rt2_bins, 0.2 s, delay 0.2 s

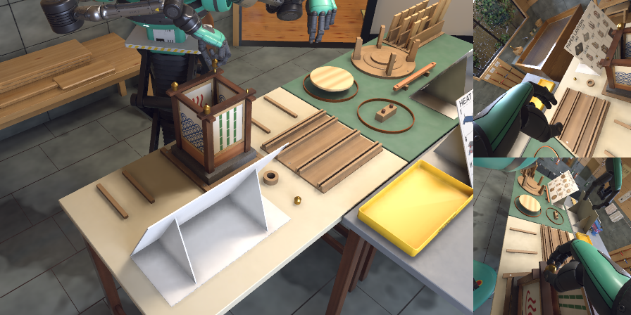R 248 227 300, -2 -2 -100, -36 93 -1, 10, tips 18 40 123, 22 65 124, 4 64 122, -10 40 66, -22 39 59. L 172 517 381, 0 0 -100, -96 -29 0, 36, tips 15 -21 124, 24 -72 125, 6 -72 126, -10 -40 66, -21 -39 60. Base. Camera 1399 505 980, -73 -13 -67, -18 98 1

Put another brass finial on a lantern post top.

0 128 128 127 128 128 128 255 128 128 128 128 128 128 128 128 128 128 128 128 128 128 128 128 128 128 128 128 128 158 128 128 128 128 128 128 128 128 128 128 128 128 128 128 128 128 128 128
